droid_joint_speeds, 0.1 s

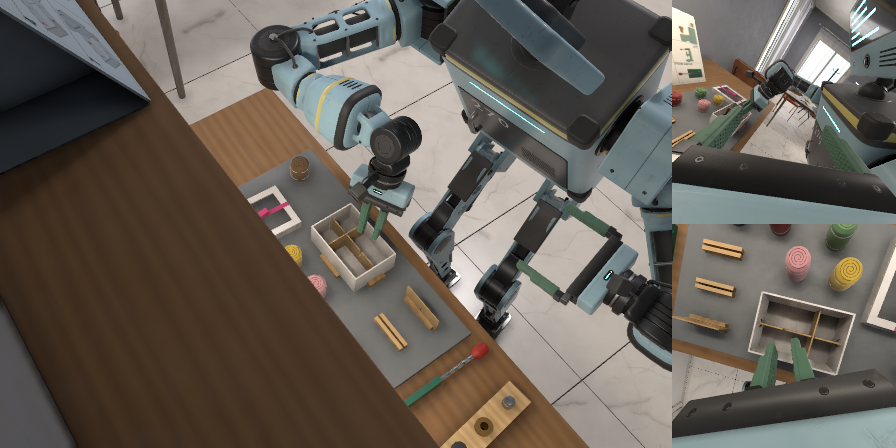R joints 111 31 -85 127 -114 91 77, 438 -70 101, 33 10 -94, 30 -95 1, 20. L joints 47 40 18 128 -50 82 -12, 354 220 310, -1 -100 -7, -94 -2 34, 110. Torso joints 380. Camera 1011 357 1232, -40 -36 -84, -70 71 3

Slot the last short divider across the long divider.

[-0.02, -0.13, 0.03, -0.19, 0.09, -0.26, -0.70, 0.82, 0.00, 0.00, 0.00, 0.00, 0.00, 0.00, 0.00, 0.00, 0.000]
